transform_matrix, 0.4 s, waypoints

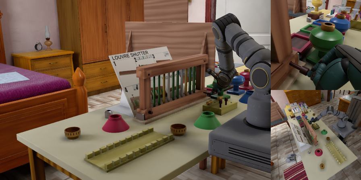R 467 -408 47, 63 -1 -78, -2 -100 0, 0, tips 17 36 68, 15 35 103, 5 37 62. Base. Camera -262 1007 479, 64 -72 -25, -75 -66 -3
matrix: 0.779 -0.017 0.627 0.467 -0.016 -1.000 -0.007 -0.408 0.627 -0.005 -0.779 0.047; gripper: 0.000; thumb: 0.017 0.036 0.068; index: 0.015 0.035 0.103; middle: 0.005 0.037 0.062
base: 0.000 0.000 0.000

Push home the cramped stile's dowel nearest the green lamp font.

matrix: 0.770 -0.009 0.638 0.489 -0.009 -1.000 -0.003 -0.408 0.638 -0.003 -0.770 0.050; thumb: 0.018 0.037 0.068; index: 0.014 0.045 0.106
